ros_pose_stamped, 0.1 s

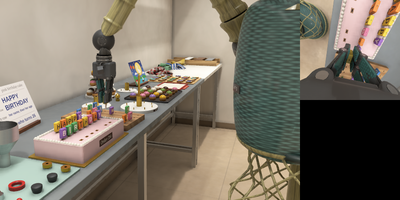R 658 -244 163, 1 -1 -100, 92 -40 1, 11. Base. Camera 542 973 447, -5 -97 -23, -100 6 0
pose: {position: {x: 0.6576, y: -0.2443, z: 0.1632}, orientation: {x: 0.837, y: 0.546, z: 0.003, w: 0.006}}
gripper: {position: 0.0112}
base: {forward: 0.0000, left: 0.0000, turn_left: 0.000}

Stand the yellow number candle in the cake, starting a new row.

pose: {position: {x: 0.6457, y: -0.2218, z: 0.1630}, orientation: {x: 0.838, y: 0.546, z: 0.004, w: 0.003}}
gripper: {position: 0.0004}
base: {forward: 0.0002, left: 0.0000, turn_left: 0.000}
